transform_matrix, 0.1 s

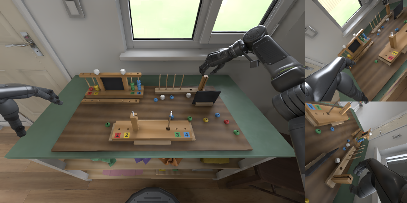R 697 -308 159, 37 0 -93, -1 100 0, 34, tips 15 22 124, 24 71 125, 6 72 126, -10 40 66, -22 39 59. L 355 333 223, 0 0 -100, -97 26 0, 96, tips 15 12 123, 21 -106 124, 4 -106 125, -13 -107 122, -28 -104 102. Base. Head 0 37. Camera 159 0 488, 69 0 -72, 0 -100 0
right matrix: -0.927 -0.008 0.374 0.697 -0.010 1.000 -0.001 -0.308 -0.374 -0.005 -0.927 0.159; gripper: 0.034; thumb: 0.015 0.022 0.124; index: 0.024 0.071 0.125; middle: 0.006 0.072 0.126; ring: -0.010 0.040 0.066; little: -0.022 0.039 0.059
left matrix: -0.256 -0.967 0.000 0.355 -0.967 0.256 0.002 0.333 -0.002 0.001 -1.000 0.223; gripper: 0.096; thumb: 0.015 0.012 0.123; index: 0.021 -0.106 0.124; middle: 0.004 -0.106 0.125; ring: -0.013 -0.107 0.122; little: -0.028 -0.104 0.102
base: 0.000 0.000 0.000
head: -0.001 0.647

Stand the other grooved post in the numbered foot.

right matrix: -0.928 -0.007 0.373 0.697 -0.009 1.000 -0.002 -0.307 -0.373 -0.005 -0.928 0.152; thumb: 0.014 0.023 0.124; ring: -0.010 0.041 0.065; little: -0.021 0.039 0.059
left matrix: -0.256 -0.967 -0.001 0.355 -0.967 0.256 0.002 0.333 -0.001 0.001 -1.000 0.223
